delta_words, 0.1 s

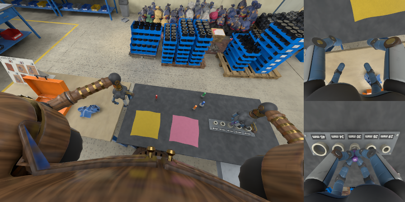R 720 853 277, 0 100 0, -58 0 82, 12, tips 0 -14 179, 17 0 179, 0 18 179, -15 0 179. L -252 795 475, 0 100 0, 45 1 -89, 110, tips 0 65 179, 65 0 179, 0 -65 179, -65 0 179. Base. Camera 1744, 0 86 51, 100 0 0

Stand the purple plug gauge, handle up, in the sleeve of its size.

R up 1 open 3t500498500i501500500m500501500r498500500 L right 0 open 1t500500500i500500500m500500500r500500500 B500500500
